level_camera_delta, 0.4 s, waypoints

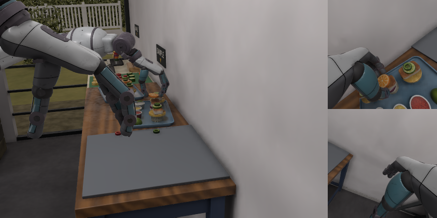R -139 184 466, 1 100 0, 100 -1 9, 119, tips 21 -14 152, 30 130 154, 6 130 155. L -60 393 1355, 0 100 0, -100 0 -8, 44, tips 21 -26 153, 33 -90 155, 9 -91 154. Camera 496, -1 33 94, 100 3 0

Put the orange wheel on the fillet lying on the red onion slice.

R500500500t500500500i500500500m500500500 L499514500500500500498t500498500i500501500m500500499
